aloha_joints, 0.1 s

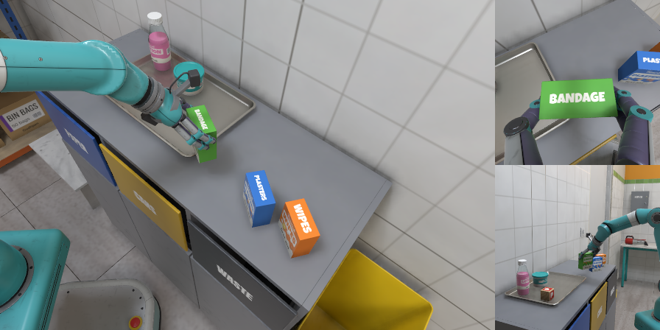R joints 58 9 103 -27 35 108, 281 -422 129, 20 -61 -77, -95 -30 -1, 74, tips 0 -44 123, 10 44 124, -10 44 124. Torso joints 470. Camera -171 -442 599, 59 -12 -80, -9 -99 8
[1.013, 0.154, 1.799, -0.474, 0.613, 1.890, 0.70, 0.000, -0.044, 0.123, 0.010, 0.044, 0.124, -0.010, 0.044, 0.124, 0.470]

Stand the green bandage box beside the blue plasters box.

[1.100, 0.193, 1.783, -0.502, 0.594, 1.942, 0.56, 0.000, -0.027, 0.122, 0.010, 0.030, 0.123, -0.010, 0.031, 0.124, 0.470]
